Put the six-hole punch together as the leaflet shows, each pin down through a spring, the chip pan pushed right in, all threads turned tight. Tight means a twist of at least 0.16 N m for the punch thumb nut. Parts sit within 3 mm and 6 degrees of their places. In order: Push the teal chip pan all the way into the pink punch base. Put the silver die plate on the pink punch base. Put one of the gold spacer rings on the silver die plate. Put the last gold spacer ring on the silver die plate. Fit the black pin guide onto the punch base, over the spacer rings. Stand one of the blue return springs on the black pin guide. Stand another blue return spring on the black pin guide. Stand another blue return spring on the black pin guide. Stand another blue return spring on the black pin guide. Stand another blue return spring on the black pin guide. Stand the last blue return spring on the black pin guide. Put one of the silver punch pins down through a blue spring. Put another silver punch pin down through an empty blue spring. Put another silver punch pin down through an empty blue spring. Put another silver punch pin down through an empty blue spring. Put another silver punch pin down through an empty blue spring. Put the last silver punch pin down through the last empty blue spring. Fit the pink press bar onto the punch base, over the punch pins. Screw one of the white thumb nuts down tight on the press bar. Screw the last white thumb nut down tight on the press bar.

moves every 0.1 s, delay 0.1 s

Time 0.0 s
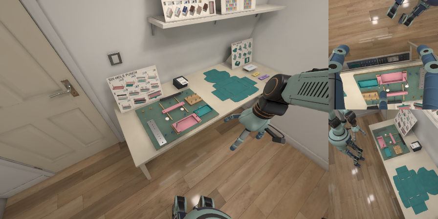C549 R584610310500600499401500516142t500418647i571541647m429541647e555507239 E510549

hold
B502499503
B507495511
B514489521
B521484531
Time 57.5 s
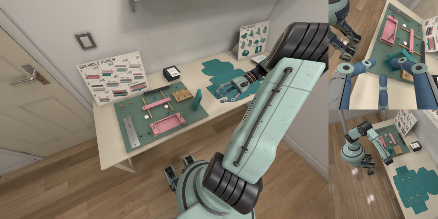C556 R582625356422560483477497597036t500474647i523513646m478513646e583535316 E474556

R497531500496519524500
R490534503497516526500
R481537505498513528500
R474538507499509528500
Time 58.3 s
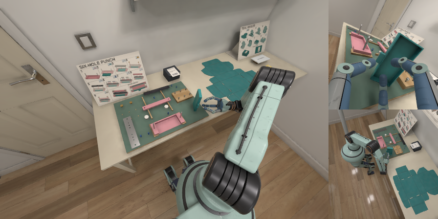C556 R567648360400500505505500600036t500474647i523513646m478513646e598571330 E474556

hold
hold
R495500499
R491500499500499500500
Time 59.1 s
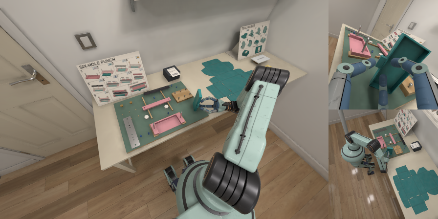C556 R561648360400500505505500600036t500474647i523513646m478513646e594570332 E474556

R491500501
R492500501
hold
R499500500
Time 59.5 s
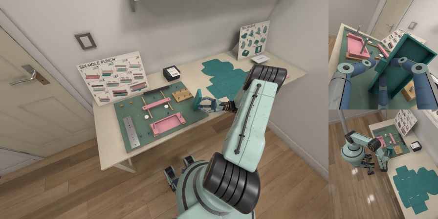C556 R558648360400500505505500600036t500474647i523513646m478513646e592569332 E474556

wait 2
R499500500
R498500500
R498500500
R498500500
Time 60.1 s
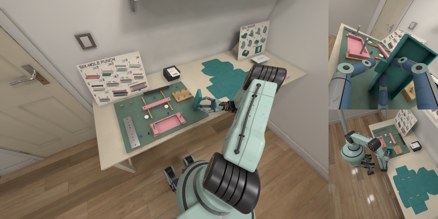C556 R558648360400500505505500600036t500474647i523513646m478513646e592569333 E474556

hold
hold
hold
Rt500506500i496498500m504498500
hold
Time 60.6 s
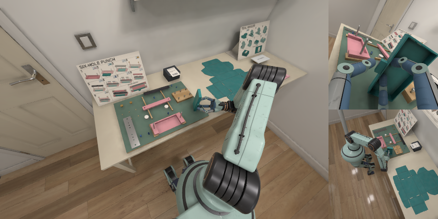C556 R557648360400500505505500600036t500474647i523513646m478513646e592569333 E474556

Rt500506500i496498500m504498500
Rt500506500i496498500m504498500
Rt500501500i496497500m504497500
Ri496497500m500499500
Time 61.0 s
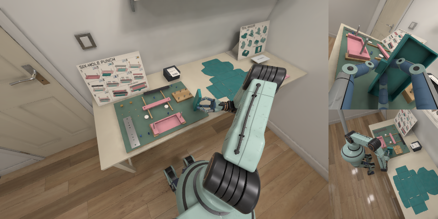C556 R557648360400500505505500600026t500481648i518511647m482511647e592569333 E474556

Ri495496500
Rt500503499i499499499m501499499
Rt500509496i492495496m509494496
Rt500515493i486491491m516490492
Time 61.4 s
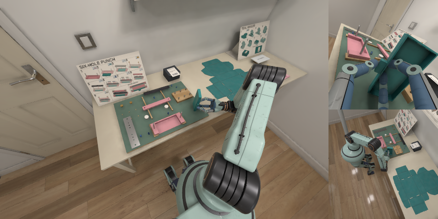C556 R557648360400500505505500600024t500480647i516510647m483510647e592569333 E474556

Rt500519491i481487488m520488489
Ri486488490m514488491
R500499500i488489491m512489491
R500497500t500517492m510489492
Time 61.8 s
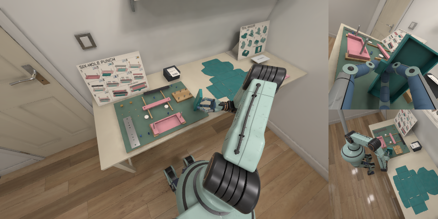C556 R557648360400500505505500600012t500481647i507509643m493509643e592569333 E474556

R500494500
R500491500
R500490500
R500490500
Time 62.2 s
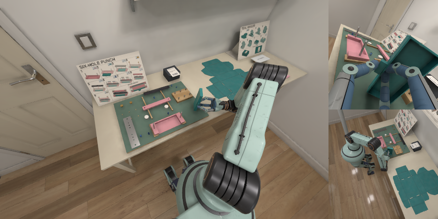C556 R557645360400500505505500600012t500481647i506509643m493509643e591566332 E474556

R500492500
hold
hold
hold
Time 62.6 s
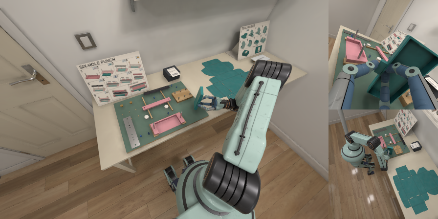C556 R557642360400500505505500600012t500481647i506509643m493509643e591564331 E474556

R500499500500499500500
R500499500499498499500i491488492
R499499501499498499500
R499498501498498498500
R499497502497496497500
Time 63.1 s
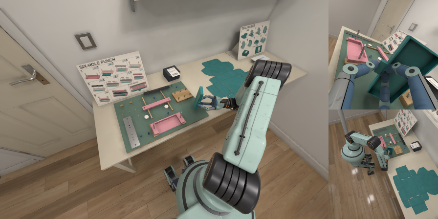C556 R557642360400501502502502600012t500481647i506509643m493509643e590563331 E474556

R498495503496494496500
R497493503494493494500
R496492503493491492500
R495491502492490491500
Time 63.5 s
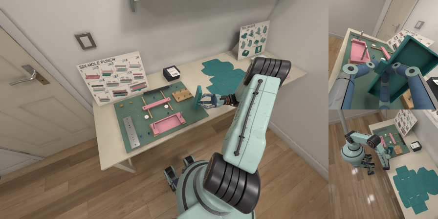C556 R556639361401509492493510599012t500481647i506509643m493509643e586559332 E474556

R494491503492489490500
R493490503493489489500
R492490502493489489500
R492491500494490488500
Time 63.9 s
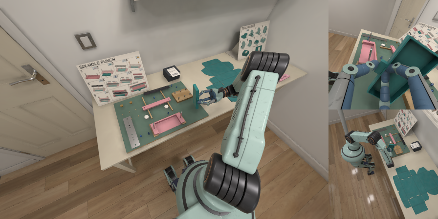C556 R553636362406523474479523595012t500481647i506509643m493509643e579554332 E474556

R491491500494490488500
R491490500495490487500
R490491499496490487500
R489492498497490486500
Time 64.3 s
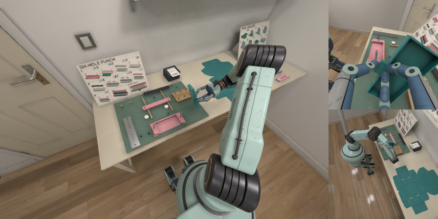C556 R550632361417537458471536589012t500481647i506509643m493509643e571548331 E474556

R488492497497490486500
R488492496498490486500
R487493495500490486500
R487494493501491486500
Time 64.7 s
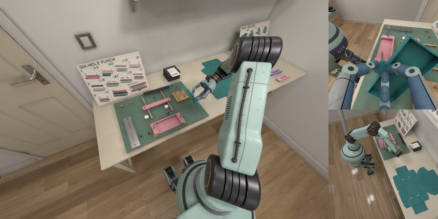C556 R545629359434552445467545583012t500481647i506509643m493509643e562542329 E474556

R486495492501491485500
R486496491502491485500
R485496490504491486500
R484497488506492486500i491487492
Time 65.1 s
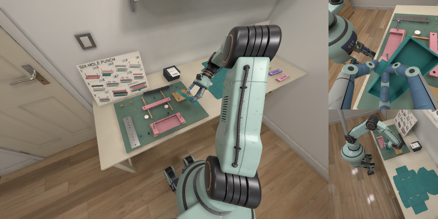C556 R540628355455566439466551579012t500481647i506509643m493509643e552534324 E474556

R484498487507492486500
R484500485508492487500
R483501484509493487500
R482502482510493488500
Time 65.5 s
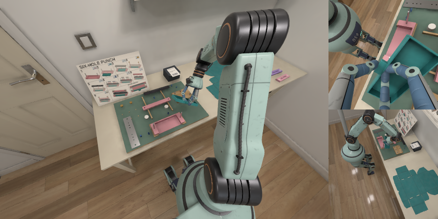C556 R534628349478580444467548581011t500481647i507509643m493509643e542524314 E474556

R482502480511493490500
R481504479512493491500
R480505478513494491500
R480506476514494493500
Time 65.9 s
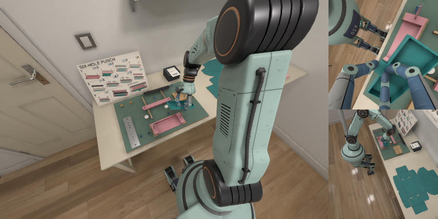C556 R526630341497590457465539585011t500481647i507509643m493509643e536516300 E474556

R480506474515494495500
R481506475515494497500
R481507476514495498500
R484506479511496499500
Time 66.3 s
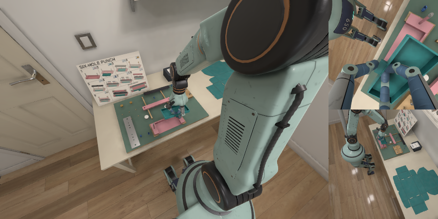C556 R518633331506598479459522589011t500481647i507509643m494509643e535509285 E474556

R487505483509496500500
R491504487507497501500
R494502491505499501500
R497501496502499501500
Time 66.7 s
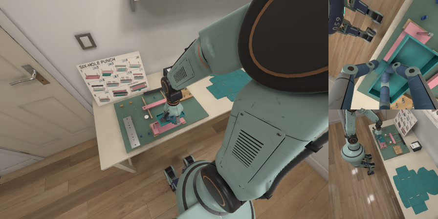C556 R513635324507599492455510588011t500481647i507509643m494509643e536507278 E474556

hold
hold
hold
hold
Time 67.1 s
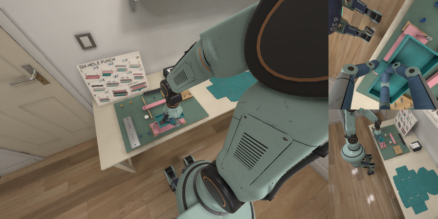C556 R512636323507600493454509588011t500481647i507509643m494509643e536507278 E474556

R499508499500502500500
R499516498499503501500
R500521497
R501525497
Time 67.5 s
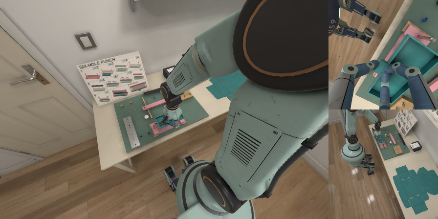C556 R512642323506600492456510589011t500481647i507509643m494509643e534509283 E474556

R501527497t500518491i492487492m509489492
R501526497
R501523497
R501518498i490489492m510489492
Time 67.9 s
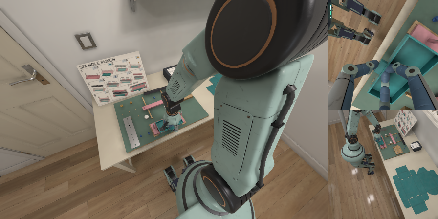C556 R512653321506599492456510589011t500481647i507509643m494509643e529513292 E474556

R501510499
hold
hold
R500505500
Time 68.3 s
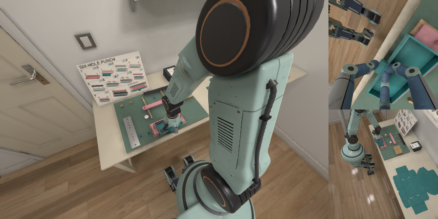C556 R513656321506600492456510589011t500481647i507509643m494509643e527514294 E474556

R500510501
R500512501
R500511501
R498509504
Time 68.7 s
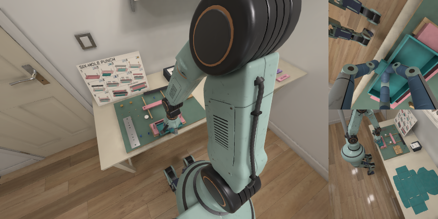C556 R513660321506600492456510589011t500481647i507509643m494509643e525517298 E474556

R497506507
R496503508
R496501507
R497500506
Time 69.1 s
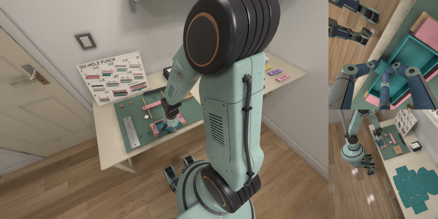C556 R511662324506600492456510589011t500481647i507509643m494509643e524519301 E474556

R498500505
hold
R499500501
hold
hold
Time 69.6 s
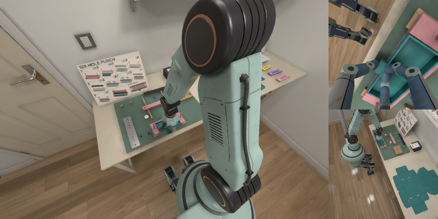C556 R510662326506600492456510589012t500481647i507509643m493509643e523520301 E474556

Rt500513494i492492494m507492494
Rt500505498i497497498m503497498
Rt500499500i501501500m499501500
Rt500497500i503502500m497502500
Rt500496499i504502500m496502500
Rt500484499i519508502m481508502
Rt500475499i528512503m472512503
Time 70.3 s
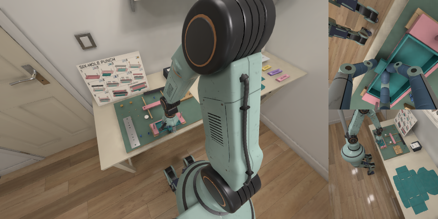C556 R510662326506600492456510589027t500473646i513512644m487512644e524519301 E474556

Rt500482500i524510503m476510503
Ri518507501m485506501
Ri514506501
R500501500i512505501m496501500
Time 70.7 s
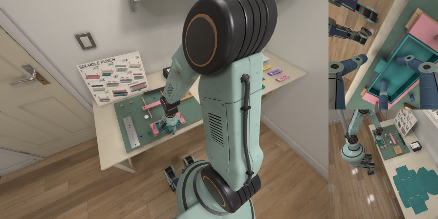C556 R510662326505600492456509589070t500455646i536521645m463522646e524519301 E474556

R500501500500500500500i510505501
Ri508504501
hold
R500500500i505503501
R500496500
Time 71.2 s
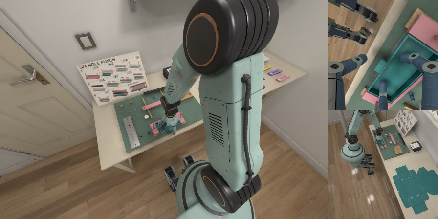C556 R510662326505600493456509589076t500455646i542523646m461522646e524519301 E474556

R500489499i502501501
R498474499500499500500i497498500
R495461499500496500500i494497500
R484457498500489501500
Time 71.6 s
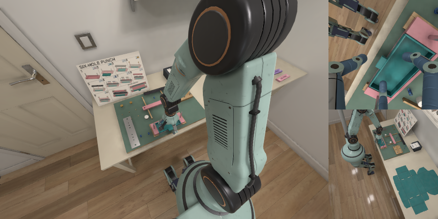C556 R510653326505600493455509589077t500455646i543524647m461522646e528513292 E474556

R472460497500482501500
R461471495500474502500
R452483495501468502500
R449495495501466502500
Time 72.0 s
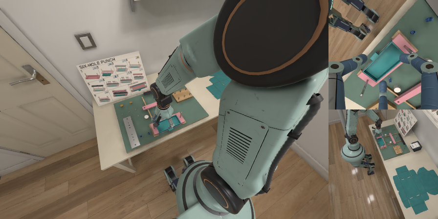C556 R496638324505600496429506570075t500455646i540523647m461522646e529510284 E474556

R448503495501464502500
R449508494501465502500
R449511494501465502500
R448512494501465502500
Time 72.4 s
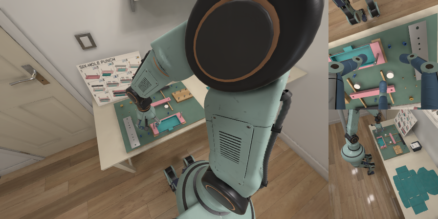C556 R473640322504600500403504524075t500455646i540523647m461522646e517515287 E474556

R449512494502466502500
R451515495502466501500
R454520495502468501500
R467526497501478501500
